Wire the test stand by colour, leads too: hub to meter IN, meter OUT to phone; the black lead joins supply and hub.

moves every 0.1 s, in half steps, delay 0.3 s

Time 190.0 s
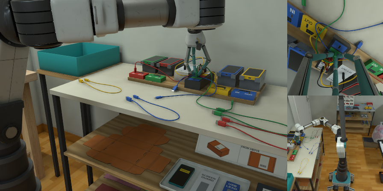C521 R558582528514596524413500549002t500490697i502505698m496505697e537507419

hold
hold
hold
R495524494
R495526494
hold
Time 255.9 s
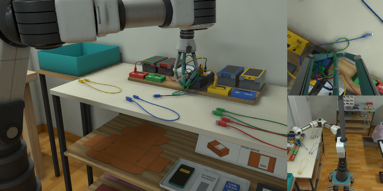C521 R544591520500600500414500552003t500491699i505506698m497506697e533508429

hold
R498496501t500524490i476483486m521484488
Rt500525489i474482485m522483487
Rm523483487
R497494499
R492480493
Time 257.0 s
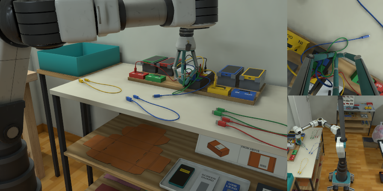C521 R543586518500600500414500552003t500491699i504506698m497506697e535506426

R465390523510500493500
R439420548515502490500
R413468575519502488500
R398506590522502486500
R391532593522502486500e476516558
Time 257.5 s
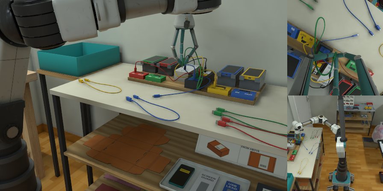C521 R540564520503600504414500552003t500491699i504506698m497506697e534496425

R391542593523502488500e472518562
R399542587521500489500e471522560
R411540576519500490500e471524556
R430538557516500492500e478528543
R451532539512500494500e484520529
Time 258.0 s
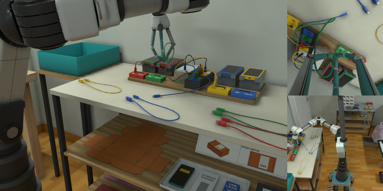C521 R519567542513597519416501553003t500491699i504506698m497506697e529496436

R473522521
hold
R495500503503500501500
R497498499
hold
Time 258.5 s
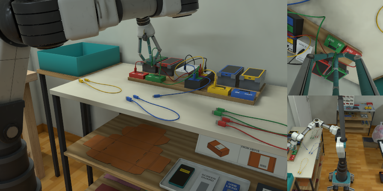C521 R508575553519594528416501554003t500491699i504506698m497506697e524500445

hold
hold
R497516499500496496500
R496534500499494494500
R496544500498492492500
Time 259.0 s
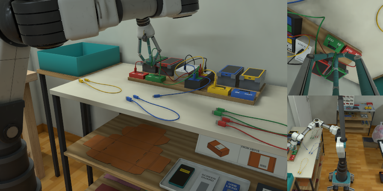C521 R508575553518594529416500554003t500491699i504506698m497506697e525501445

R496538500499494494500
R496530500500496496500
R496522500
R497516499
hold
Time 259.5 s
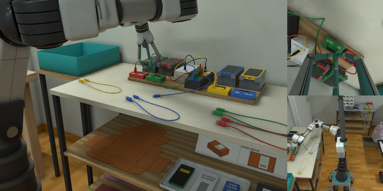C521 R508583553521593529413504550003t500491699i504506698m497506697e524505446

hold
R497496499
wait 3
R496498497504496498500
R495498496508494498500
R497502495508496498500
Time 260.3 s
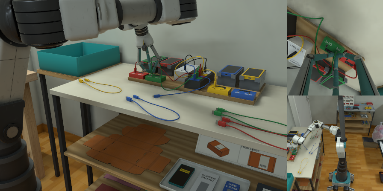C521 R508585553521593529413504550003t500491699i504506698m497506697e524506447

R496504497
R497506499
R497506499
hold
R497502499
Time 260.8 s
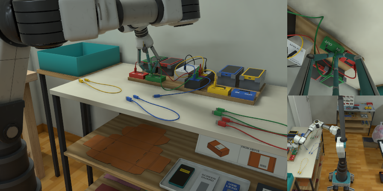C521 R507585553522592533412503548003t500491699i504506698m497506697e526507444

hold
hold
R497504499t500526489i473481484m524482486
R497506499500502500500
R497508499
